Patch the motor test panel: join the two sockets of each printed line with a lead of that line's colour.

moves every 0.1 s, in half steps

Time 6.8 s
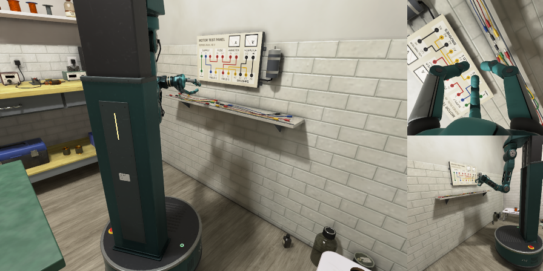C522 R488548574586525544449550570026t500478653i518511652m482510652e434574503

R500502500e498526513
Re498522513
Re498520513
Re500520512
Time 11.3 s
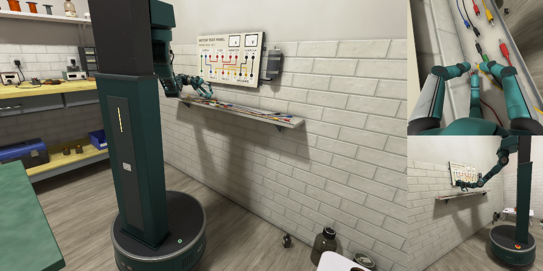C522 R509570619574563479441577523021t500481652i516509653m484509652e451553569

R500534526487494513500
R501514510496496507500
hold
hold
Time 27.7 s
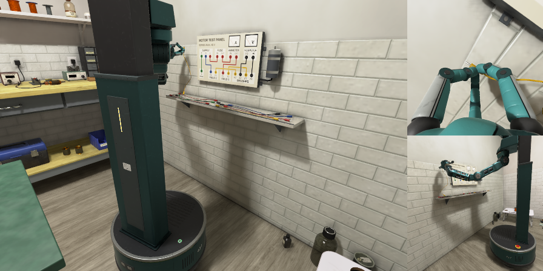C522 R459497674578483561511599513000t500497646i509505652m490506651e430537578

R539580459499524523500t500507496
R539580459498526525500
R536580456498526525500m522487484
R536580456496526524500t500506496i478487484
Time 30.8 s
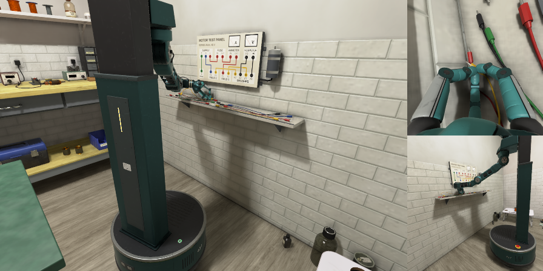C522 R510577633575565488435576511002t500494648i509505652m490506651e451543576

Rt500495502i497498498m503498498
Rt500506496i487493492m512493492
Rt500514492i479488485m521488486
Rt500515491i476486481m524486482
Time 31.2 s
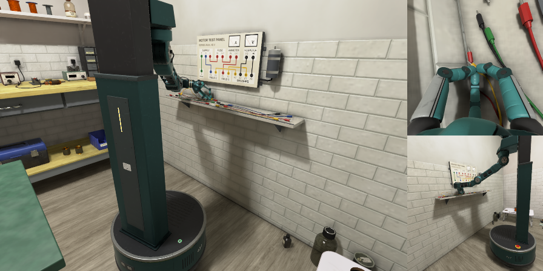C522 R510577633575565488435576511001t500495647i510506652m490506651e451543576

Rt500509494i476486482m523487483
Rt500501499i483490489m516491489
Rt500495503i491495495m508495495
Rt500491505i497498499m502499499
hold
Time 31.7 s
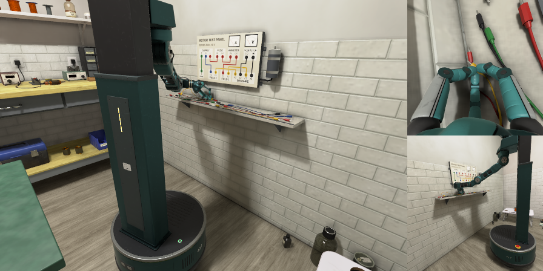C522 R510577633575565488435576511003t500493649i510506652m490506651e451543576

Rt500496502i496498498m503498498
Rt500507496i486492491m513492492
Rt500515491i478487483m522487484
Rt500515491i476486481m524486482
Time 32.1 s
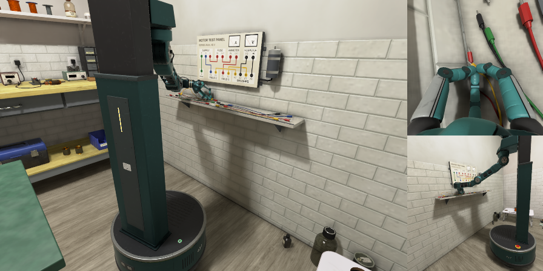C522 R510577633575565488435576511001t500496647i509505652m490506651e451543576

Rt500509495i477487482m523487483
Rt500501500i484491490m516491490
Rt500495503i492495496m508495496
Rt500491504i498499499m502499499
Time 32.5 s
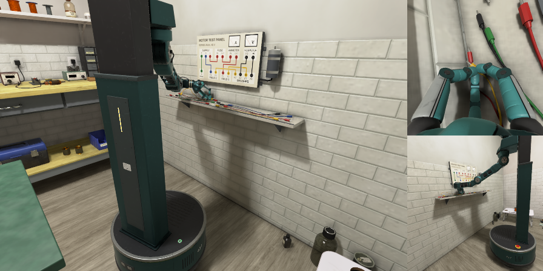C522 R510577633575565488435576511001t500496648i509505652m490506652e451543576

hold
Rt500496502i497498498m503498498
Rt500507497i487493492m512493492
Rt500515492i479488485m521488485
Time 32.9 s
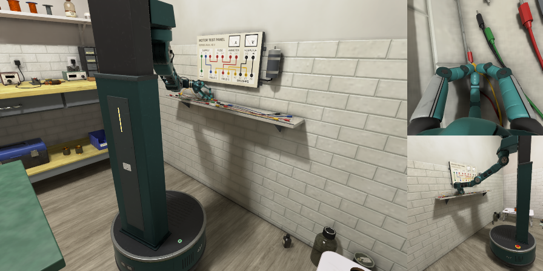C522 R510577633575565488435576511004t500491650i510506652m490506652e451543576

Rt500515491i476486482m524486483
Rt500510494m523487483
R500502500t500505496i480488485m520489486
Rt500496501i491495493m509495494
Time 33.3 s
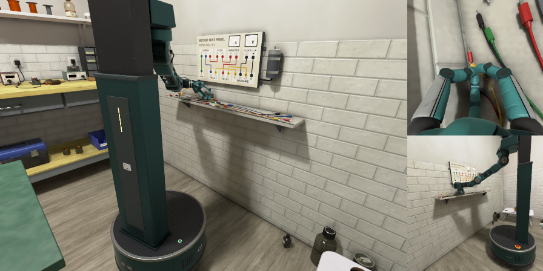C522 R510578633575565488435576511000t500497647i509505652m491505651e451543576

Rt500486505i503502500m497502500
Rt500485505i507504501m493504501
Ri508505502m492505502
Ri506503501m494503501
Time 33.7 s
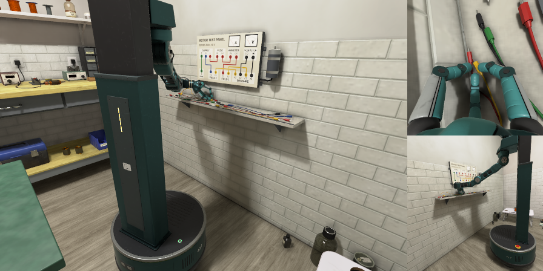C522 R510578633575565488435576511018t500482652i515509652m485509652e451543576

R493494500i502501500
R482482502
R475478505
R475480505m501500500
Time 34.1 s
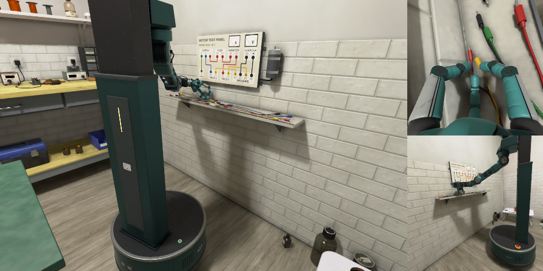C522 R507575633575565488435576511022t500481652i517510652m483510652e450543576

R482488502
R490496501
hold
hold
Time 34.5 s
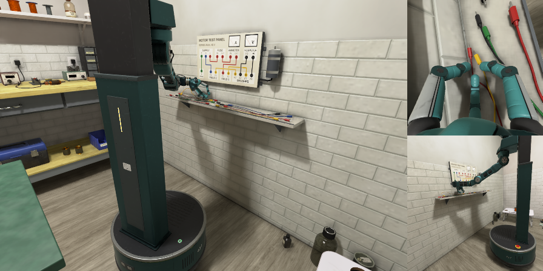C522 R504573634575565488435576511022t500481652i517510652m483510652e448543576

hold
R510502495499500502500
R520506491499502502500
R525510488499504502500
R525512488500504500500
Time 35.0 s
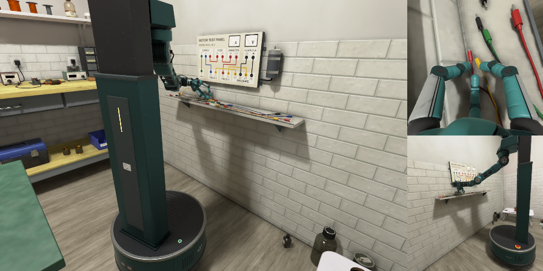C522 R508575632574566487435575511022t500481652i517510652m483510652e450544576

R518516490
R510518495t500501500i498499500m501499500
R504514501t500503499i496498498m504498498
Rt500501500i499499500m501499500
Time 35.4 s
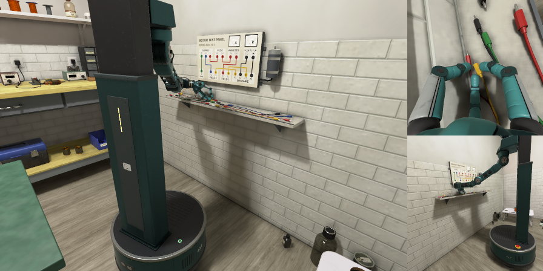C522 R510578631574566486435575512019t500482652i515509652m485509652e452544576

R501506503t500504501i497498501m503498501
R502510501t500503501
R500508500t500504500i496498500m504498500
R500508500t500502499i498499499m501499499
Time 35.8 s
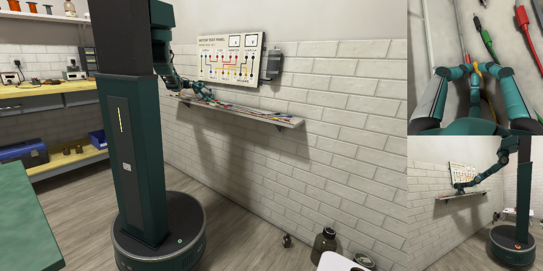C522 R510579631574566486435575512012t500486652i513507653m487507653e452543576

Rt500507497i490494495m509495495
Rt500513493i482489488m518489488
Rt500518489i475485481m525485482
Rt500513492
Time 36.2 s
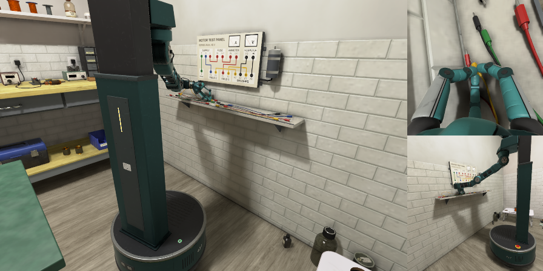C522 R510579631574566486435575512001t500499646i511506651m489506651e452542577

Rt500506496
R498504499t500503498i476486482m524486482
hold
Rt500504497
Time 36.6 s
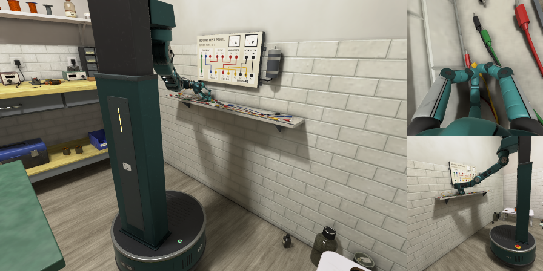C522 R510579631574566486435575512000t500501645i510506651m489506651e452543576

Rm524487483
Rm524487483
R500502500m524487483
R499498497m524487483
R497490498m524487483
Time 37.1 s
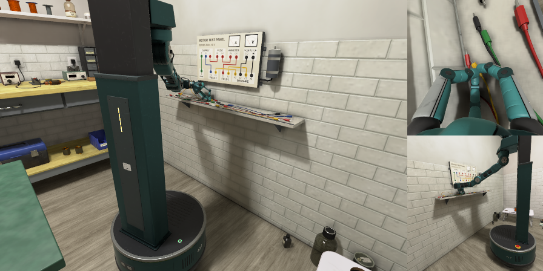C522 R510579631574566486435575512000t500501644i510506651m489506651e452543576

R491478499505500496500m524487483
R484464499512498493500m524487483
R469452492525494488500m524487483
R456440483534492484500m524487483
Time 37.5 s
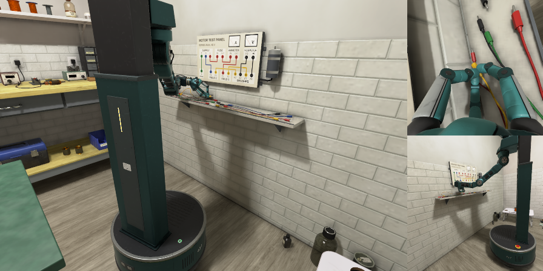C522 R506570630578562497439577520000t500501644i510506651m489506651e449550571

R445432474541490484500m524487483
R443428467546488485500m524487483
R440420463550484490500m524487483
R440406463550476497500m524487483
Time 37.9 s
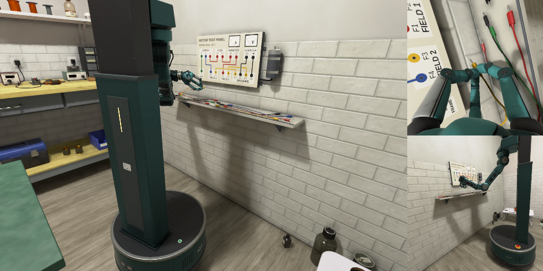C522 R493554624581552526442571539000t500501644i510506651m489506651e442564559

R440396471546466506500m524487483
R443392482542458513500m524487483
R447388494537454517500m524487483
R450386503531450518500m524487483
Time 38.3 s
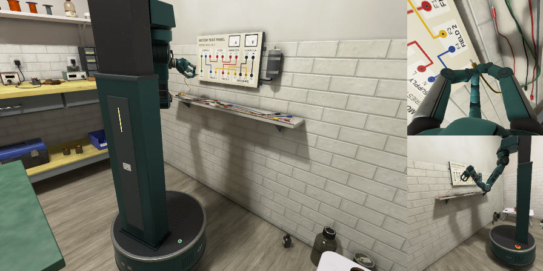C522 R480530622562546564423552536000t500501644i510506651m489506651e438567554

R452384507527450517500m524487483
R455382511523450515500m524487483
R458380513522452514500m524487483
R462380514521454511500m524487483
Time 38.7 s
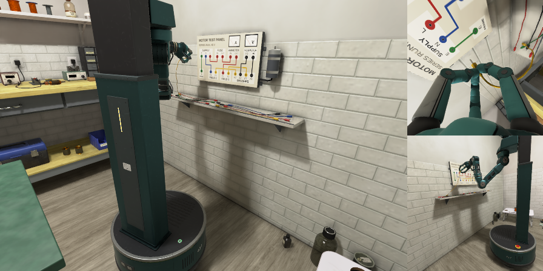C522 R471508625533540586410540516000t500501644i510506651m489506651e438557566

R472378510521454509500m524487483
R481380507522454507500m524487483
R497392498519454503500m524487483
R513414487514454497500m524487483
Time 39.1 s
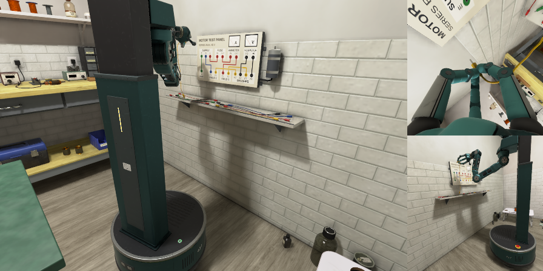C522 R466482627500527596407535491000t500501644i510506651m489506651e449538579

R532452476505458492500m524487483
R551498466494464487500m524487483
R564542461485472483500m524487483
R572574459480480480500m524487483
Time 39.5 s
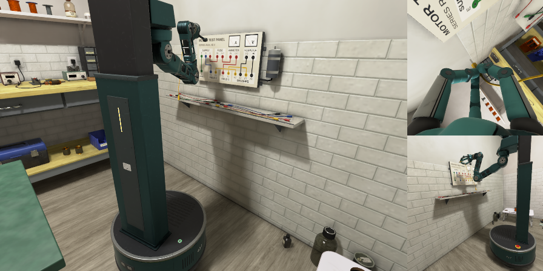C522 R474480620479531593416543466000t500501644i510506651m489506651e478534575

R573592462478486479500m524487483
R571600468479492474500m524487483
R571600479482500469500m524487483
R573598490484510466500m524487483
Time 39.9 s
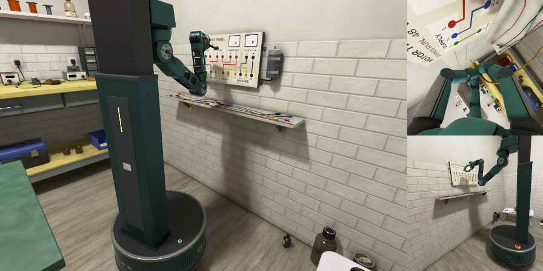C522 R492503613484550585429554455000t500501644i510506651m489506651e490548558

R573594502484520463500m524487483
R572590511481528459500m524487483
R564580515480530461500m524487483
R551568517482528469500i476486483m524487483
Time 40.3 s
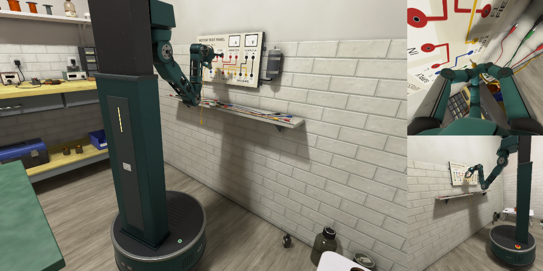C522 R508522615515561578438567459000t500501644i510506651m489506651e481561551

R535550516488520478500m524487483
R521532516493512488500m524487483
R511518512496506495500m524487483
R505508508m524487483
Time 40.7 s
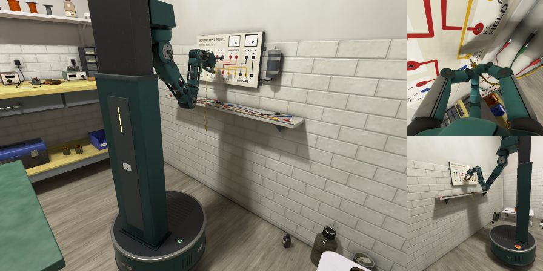C522 R512528617526564573440570460000t500501644i510506651m489506651e475566549

Rm524487483
Rm524487483
Rm524487483
Rm524487483
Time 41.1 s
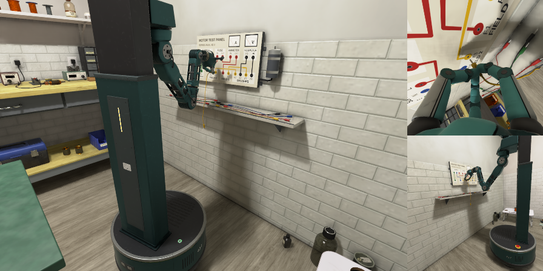C522 R512528618526564573440570460000t500501644i510506651m489506651e475566549

Rm524487483
Rm524487483
Rm524487483
Rm524487483
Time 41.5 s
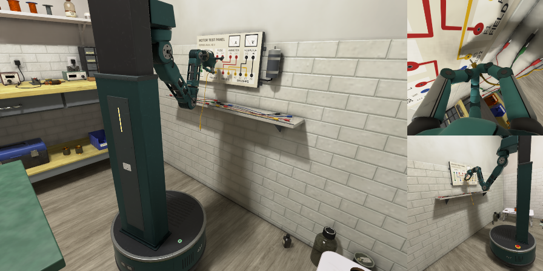C522 R512528618526564573440570460000t500501644i510506651m489506651e475566549

Rm524487483
Rm524487483
R502498501m524487483
R507496504498500503500m524487483
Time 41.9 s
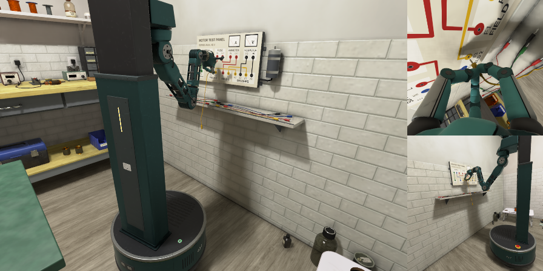C522 R512528618526564573440569460000t500501644i510506651m489506651e475566549

R508496505m524487483
R507498507m524487483
R506500506m524487483
R504502505m524487483
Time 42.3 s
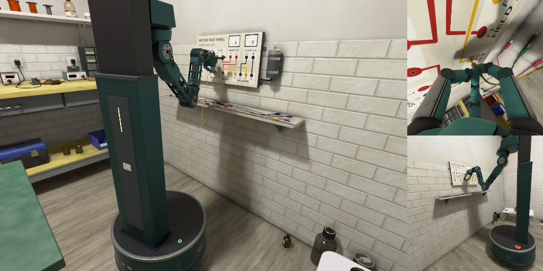C522 R514528619525565572439568460000t500501644i510506651m489506651e476564550

R504502505m524487483
Rt500504498m524487483
Rm524487483
Rm524487483
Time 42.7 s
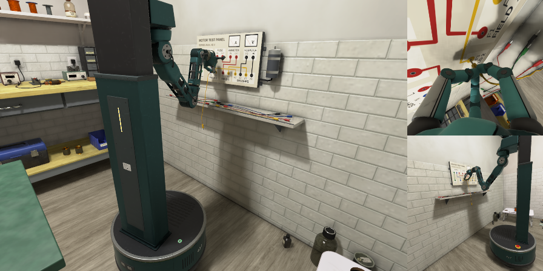C522 R514528620525565572439568460000t500501645i510506651m490506651e476564550

Rt500505497i476486482m523487483
hold
hold
Ri476486483
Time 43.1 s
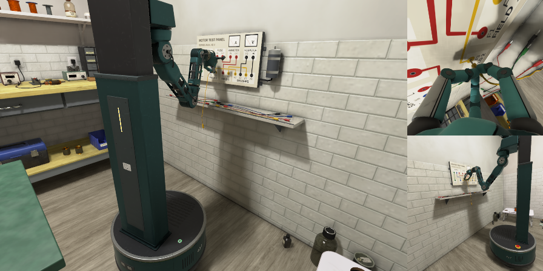C522 R514528619525565572439568460000t500501645i510506651m490506651e476564550

Rm523487484
hold
Ri477487483
R498500499
R494500494t500504498
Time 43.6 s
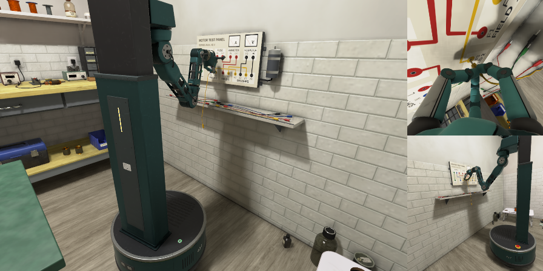C522 R514528619525565572439568460000t500501645i510506651m490506651e476564550

R494502494i478487484m522487484
R497504498
R502504501m521488485
R504502505t500503498i479488485
